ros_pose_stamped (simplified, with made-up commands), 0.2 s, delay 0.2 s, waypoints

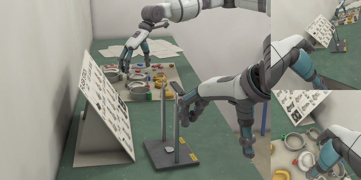R 679 -440 117, -1 0 -100, 83 55 -1, 106, tips 22 -5 153, 30 121 155, 6 121 154. L 551 502 262, 3 -23 -97, -66 73 -19, 119, tips 22 14 152, 30 -130 154, 6 -130 154. Base. Camera 735 1163 620, -3 -93 -36, -100 4 -4
right_pose: {position: {x: 0.6791, y: -0.4404, z: 0.1167}, orientation: {x: -0.473, y: -0.881, z: 0.002, w: 0.002}}
right_gripper: {position: 0.1059}
right_thumb: {thumb_x: 0.0215, thumb_y: -0.0053, thumb_z: 0.1532}
right_index: {index_x: 0.0298, index_y: 0.1207, index_z: 0.1549}
right_middle: {middle_x: 0.0058, middle_y: 0.1213, middle_z: 0.1544}
left_pose: {position: {x: 0.5512, y: 0.5015, z: 0.2618}, orientation: {x: 0.350, y: -0.929, z: 0.112, w: 0.028}}
left_gripper: {position: 0.1190}
left_thumb: {thumb_x: 0.0215, thumb_y: 0.0136, thumb_z: 0.1519}
left_index: {index_x: 0.0299, index_y: -0.1296, index_z: 0.1536}
left_middle: {middle_x: 0.0058, middle_y: -0.1301, middle_z: 0.1545}
base: {forward: 0.0000, left: 0.0000, turn_left: 0.000}

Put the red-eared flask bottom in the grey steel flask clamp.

right_pose: {position: {x: 0.6802, y: -0.4436, z: 0.0418}, orientation: {x: -0.474, y: -0.881, z: 0.002, w: 0.001}}
right_gripper: {position: 0.1017}
right_thumb: {thumb_x: 0.0216, thumb_y: -0.0029, thumb_z: 0.1537}
right_index: {index_x: 0.0298, index_y: 0.1187, index_z: 0.1549}
right_middle: {middle_x: 0.0058, middle_y: 0.1193, middle_z: 0.1544}
left_pose: {position: {x: 0.5514, y: 0.5014, z: 0.2614}, orientation: {x: 0.352, y: -0.929, z: 0.110, w: 0.027}}
base: {forward: -0.0004, left: -0.0001, turn_left: -0.001}
